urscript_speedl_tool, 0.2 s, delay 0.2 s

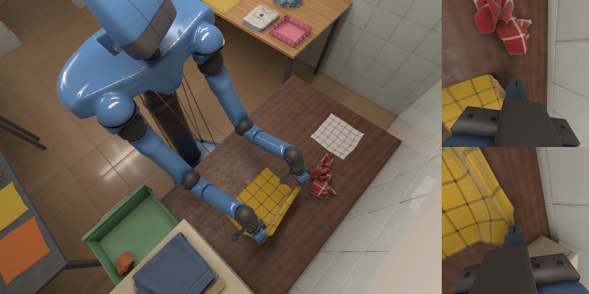R 93 1097 52, 33 88 -33, 52 -47 -72, 2. L 306 1096 292, 33 88 -34, 34 -44 -83, 2. Base. Camera 1232, -8 90 42, 100 8 0

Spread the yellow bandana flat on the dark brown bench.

speedl(in_tool([0.000, 0.000, 0.000, 0.00, 0.00, 0.00]), a=5) # right
rq_move(255) # right
speedl(in_tool([0.000, 0.000, 0.000, 0.00, 0.00, 0.00]), a=5) # left
rq_move(255) # left
set_base([0.000, 0.000, 0.00])
